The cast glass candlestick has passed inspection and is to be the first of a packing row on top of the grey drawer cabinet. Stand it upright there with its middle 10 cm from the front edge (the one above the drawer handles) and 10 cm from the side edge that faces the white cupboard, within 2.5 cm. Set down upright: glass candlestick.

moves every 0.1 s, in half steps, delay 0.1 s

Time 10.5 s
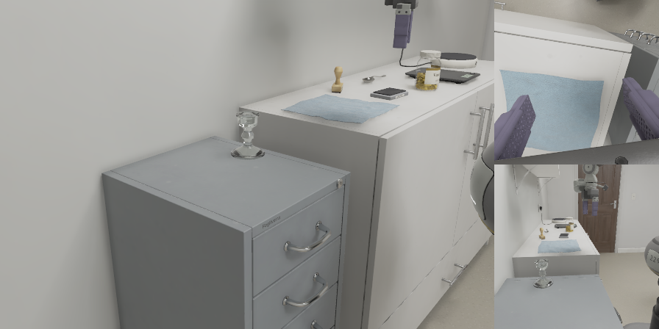C521 R591538544500600500464500407094e619432479

hold
R494502496502500502500
R481506491502502506500
R457514478507504514500
R430524466511508521500
R405532455516510529500
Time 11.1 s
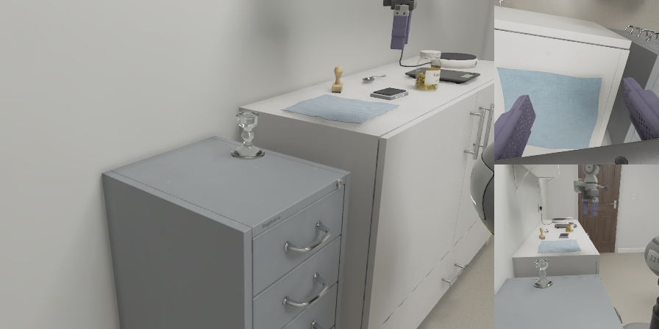C521 R588540542496600502463500407094e619432478

R389538448518510533500
R379542447518510537500
R373544445520512537500
R371546447518512539500
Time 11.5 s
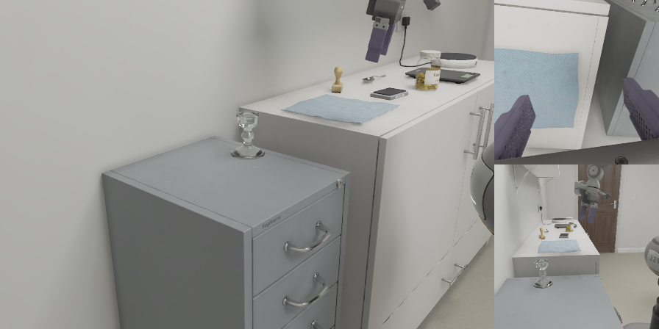C521 R570546535479597512457502410094e616431476

R369544447518512537500
R369546451518510537500
R369546455518510535500
R369550459518510533500
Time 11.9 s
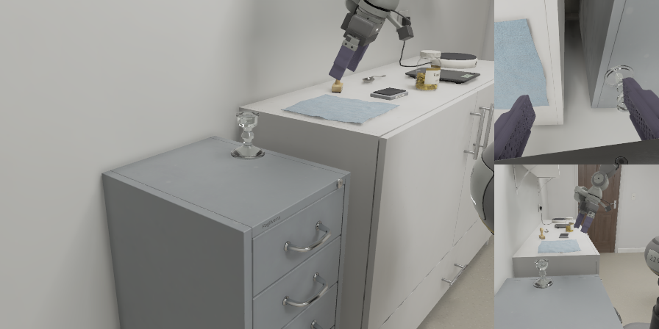C521 R549554527462589524451502413094e610435480

R368550466518510533500
R368552473516510531500
R369554481514508529500
R380552495511508525500
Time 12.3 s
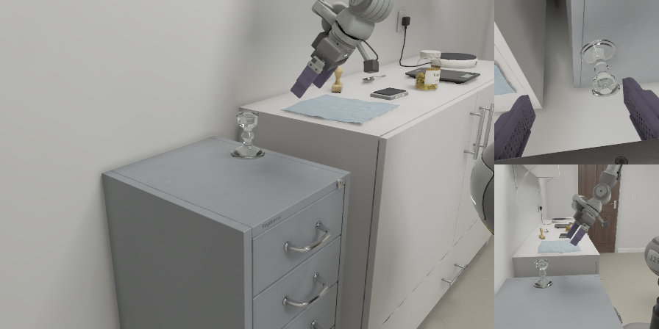C521 R528562522449579535446502416094e598445488

R394550506511506521500
R419540513509504516500
R445528515
R469516512
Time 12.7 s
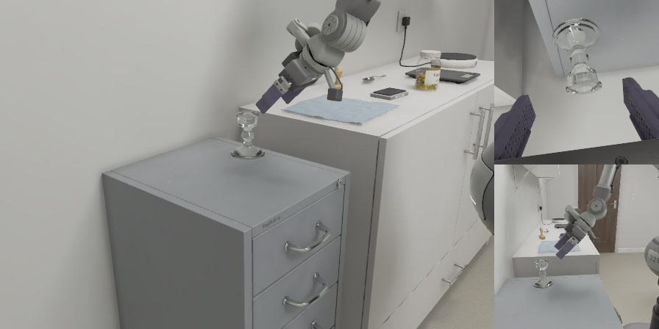C521 R512570523442571541443500418094e587455493

hold
R494502504500500502500
hold
hold
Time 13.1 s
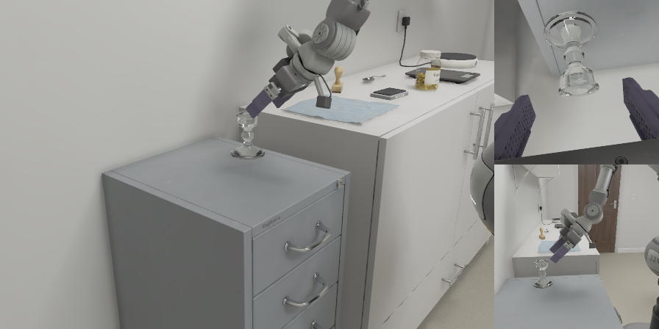C521 R509571524441570541443500418094e586457494

hold
R488508507502500502500
R477518515502500504500
R460532528504500506500
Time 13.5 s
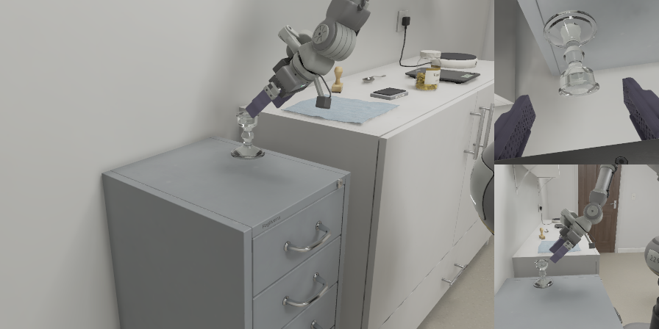C521 R509571525441569541443500418094e585459495

R448540535504500506500
R448542535504500506500
R452536531502500504477e475558523
R465528524502500504500e483544517
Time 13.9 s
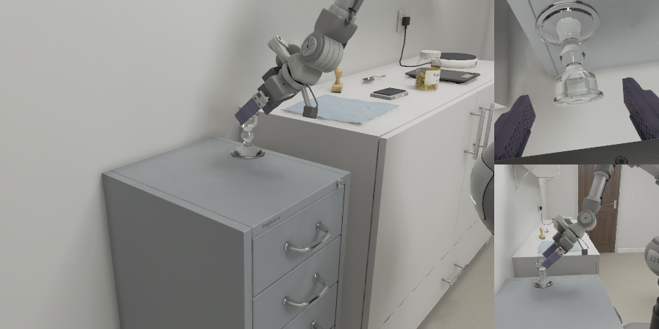C521 R501578530439567543443500418094e581468498

R477518515e491530513
hold
hold
hold
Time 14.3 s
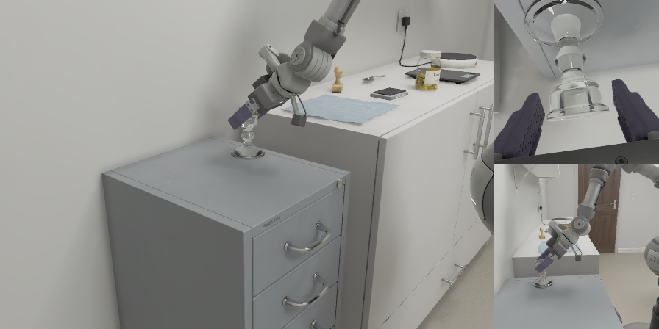C521 R497581533438565543443500418071e579472500

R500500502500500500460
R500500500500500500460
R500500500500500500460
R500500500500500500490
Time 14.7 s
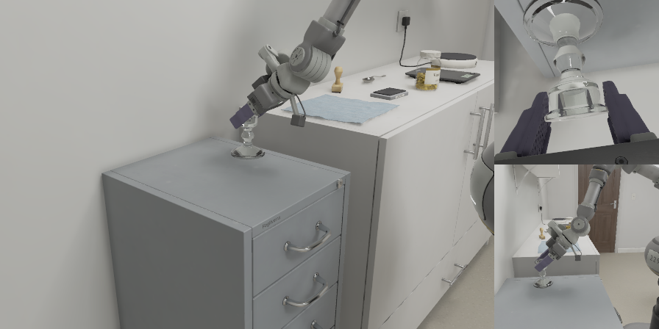C521 R497581533438565543443500418055e579472500

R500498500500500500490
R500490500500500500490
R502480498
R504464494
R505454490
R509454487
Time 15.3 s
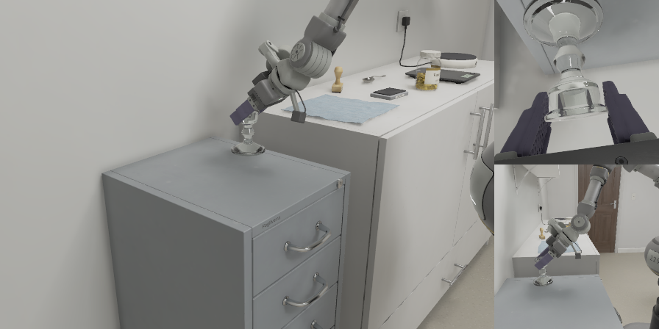C521 R497577532438565543443500418056e580468498

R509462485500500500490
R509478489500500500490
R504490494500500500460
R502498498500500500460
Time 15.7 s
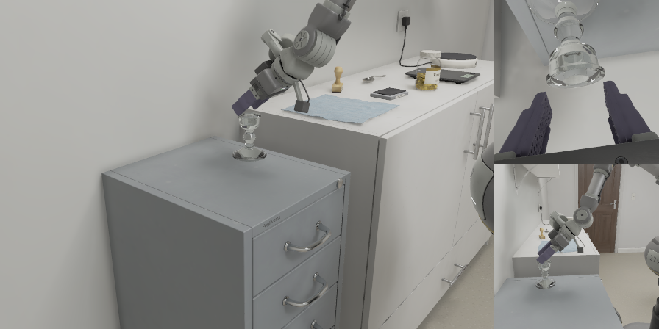C521 R498572530438565543443500418056e582464496

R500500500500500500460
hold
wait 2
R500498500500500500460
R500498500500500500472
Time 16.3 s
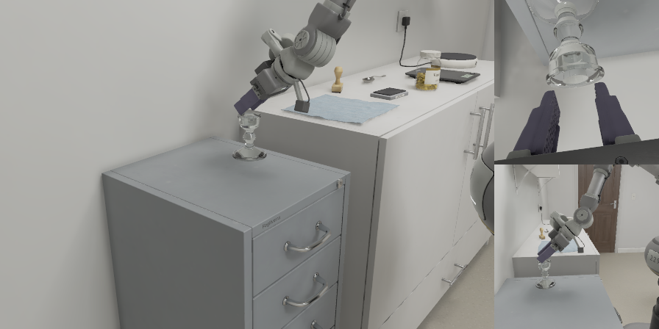C521 R498572530438565543443500418017e582464496

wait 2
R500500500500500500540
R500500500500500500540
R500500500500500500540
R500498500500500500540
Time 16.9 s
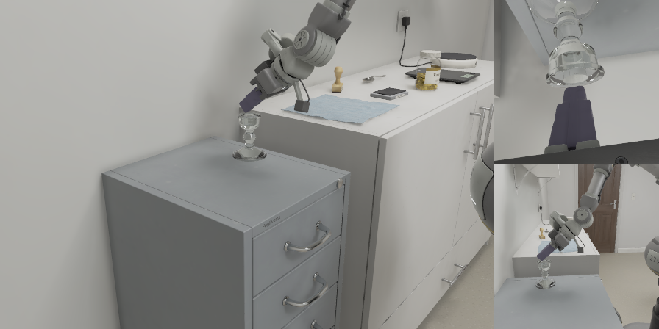C521 R498572530438565543443500418000e582464496

R502498500500500500540
R502498500500500500540
R502500500500500500540
R500500500500500500527
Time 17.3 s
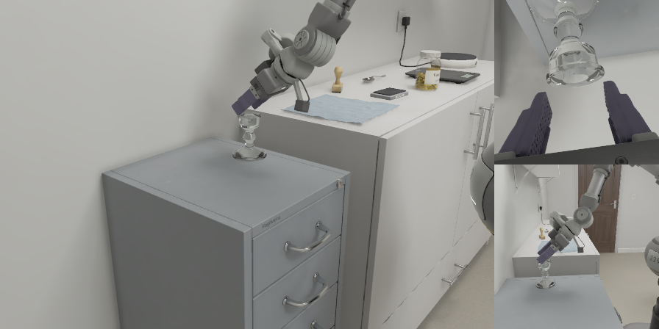C521 R498572530438565543443500418077e582464496

hold
hold
R500502498
R498512498
R498526496
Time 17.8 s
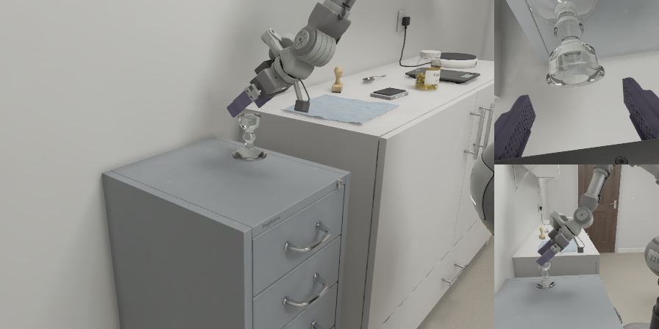C521 R498572530438565543443500418094e581464496

R496538498500498500500
R496544498500498500477
R496536498
R500528498
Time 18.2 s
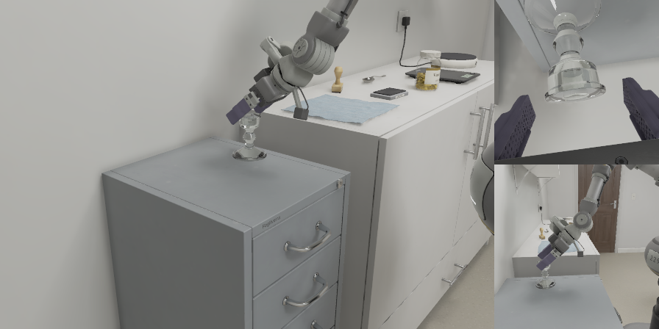C521 R498578530438565543443500418094e580469498

R500514498
hold
hold
R500498500500500500460
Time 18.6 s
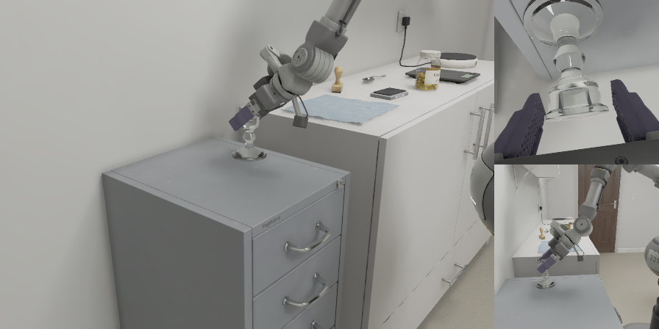C521 R498581530438565543444500417071e579471499

R500498500500500500460
R500498500500500500460
R500498500500500500490
R500496500500500500490
R502488500500500500490
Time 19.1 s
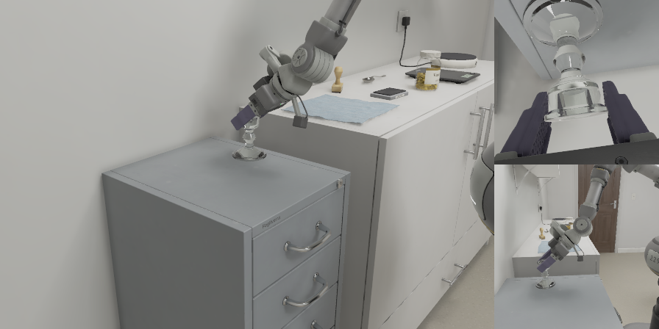C521 R497581530438566543444500417054e579471499

R502478498
R506464494
R507456490
R509456485
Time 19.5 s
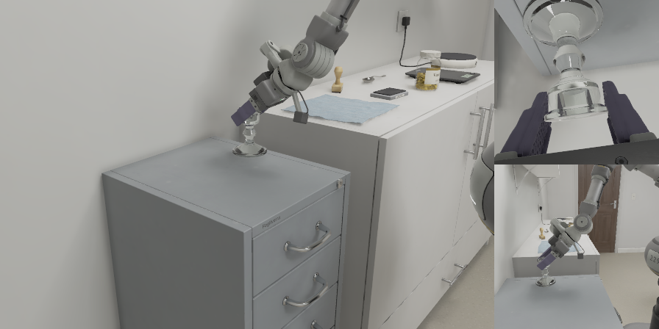C521 R498576529438565543444500417054e580467497

R509464485
R507478490
hold
hold
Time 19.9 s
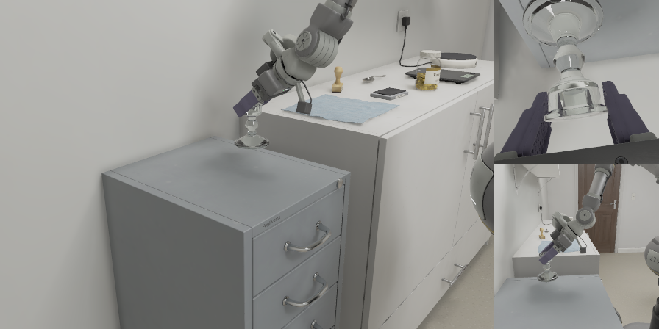C521 R499572527438566543444500417054e581463495

hold
R509496487500498500500
R518494471500496500500
R537490446500492500500
R550490425500490500500e526472497
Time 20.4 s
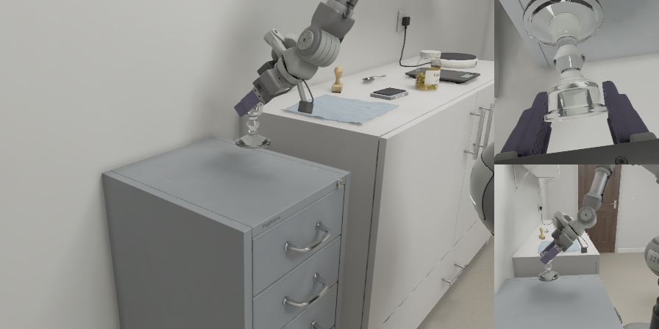C521 R501572525437566542445500417054e583461494

R561490412500490500500e528468494
R565494404500490500500e524472493
R563498406500490500500
R559508412
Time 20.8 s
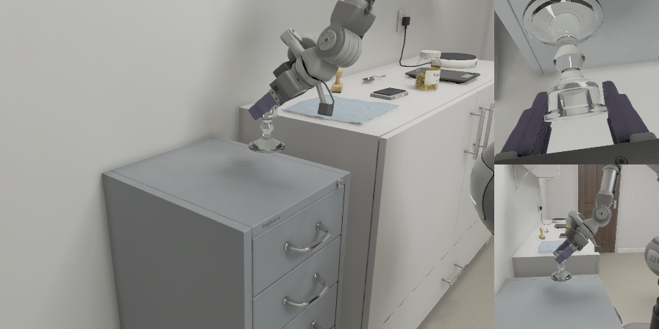C521 R510570511435565539449500414054e587456493

R546526431500494500500
R533542450
R518550471500496500500
R509548485
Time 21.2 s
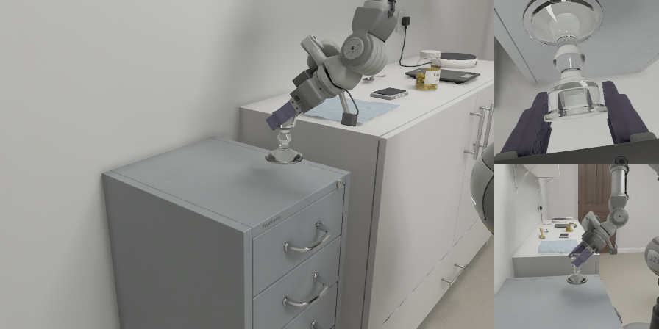C521 R517575500434565537452500412054e584459494

R504536496
R502524498
hold
hold
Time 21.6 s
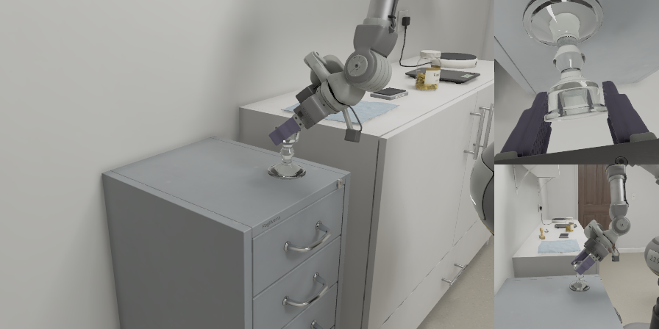C521 R518581499433565536453500412054e582464496

hold
hold
R500500500500500500539
hold
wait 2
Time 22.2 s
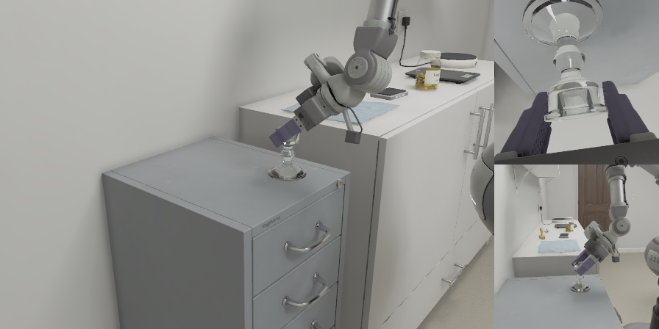C521 R518581499433565536453500412063e582464496

hold
hold
R506496498
R516492493500500498500
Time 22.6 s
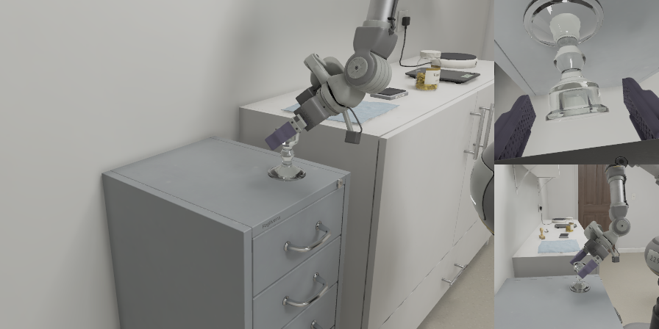C521 R518581499433565536453500412093e582464496

R533482484
R553470473498500496500e527462490
R570458464e537450484
R578450459498500496500e545440477
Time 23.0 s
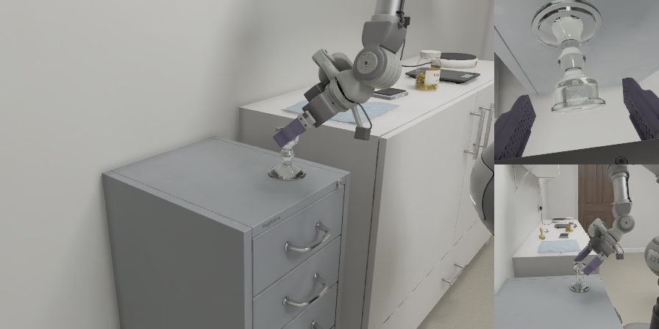C521 R525577496434567536452500412093e586459495

R578446457498500496500
R564454464498500496500
R541468478498500496500
R519486489
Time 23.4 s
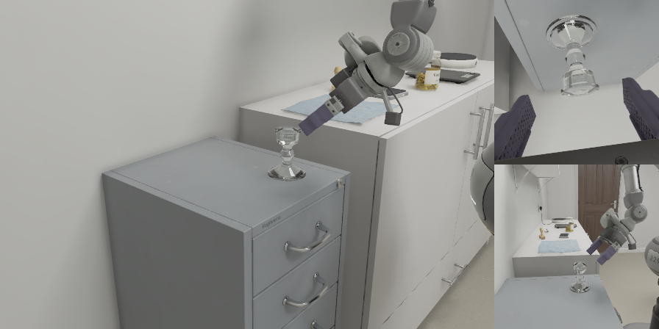C521 R536569490436568535453500412093e592450490

hold
hold
hold
hold
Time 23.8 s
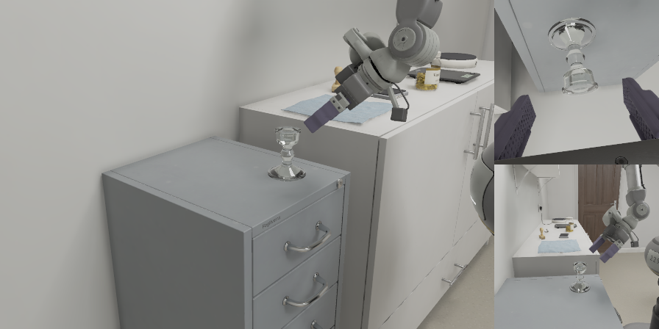C521 R536569489436569534453500412093e593449489

hold
hold
hold
hold
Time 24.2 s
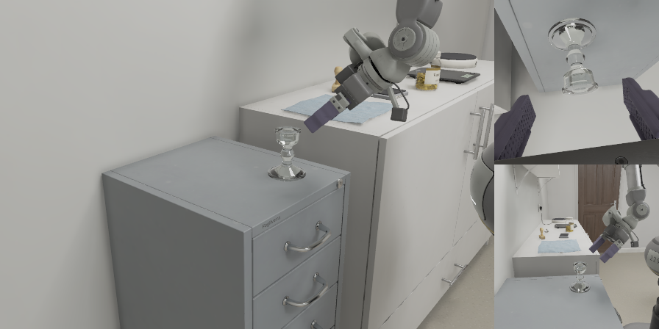C521 R536569489436569534453500412093e593449489

hold
hold
hold
hold
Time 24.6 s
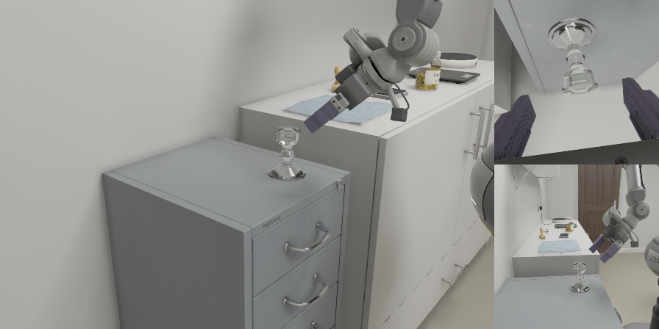C521 R536569489436569534453500412093e593449489

done
